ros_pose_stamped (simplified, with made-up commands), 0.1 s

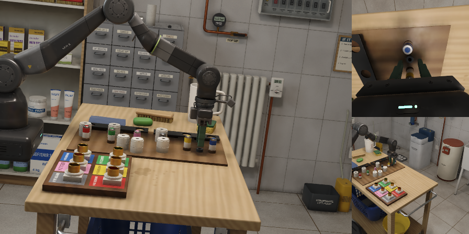R 725 -64 895, 0 -1 -100, 0 -100 1, 40. Base. Camera 502 -1957 1447, 7 97 -24, 99 -4 10
pose: {position: {x: 0.7251, y: -0.0635, z: 0.8954}, orientation: {x: 1.000, y: 0.000, z: -0.001, w: 0.003}}
gripper: {position: 0.0399}
base: {forward: 0.0000, left: 0.0000, turn_left: 0.000}

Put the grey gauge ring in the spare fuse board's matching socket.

pose: {position: {x: 0.7253, y: -0.0632, z: 0.8804}, orientation: {x: 1.000, y: 0.000, z: 0.000, w: 0.002}}
